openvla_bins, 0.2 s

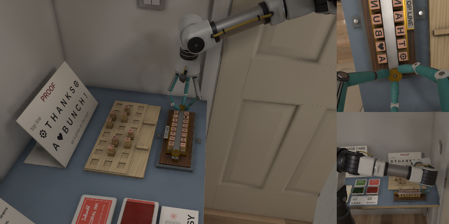R 55 -20 1024, -5 77 63, -72 -47 51, 18, tips 0 -13 198, 19 5 199, -9 10 198. Base. Camera 691, 5 -77 -64

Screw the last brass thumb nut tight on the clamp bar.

128 128 128 127 139 137 5 128 128 128 128 129 128 128 127 128 128 128 128
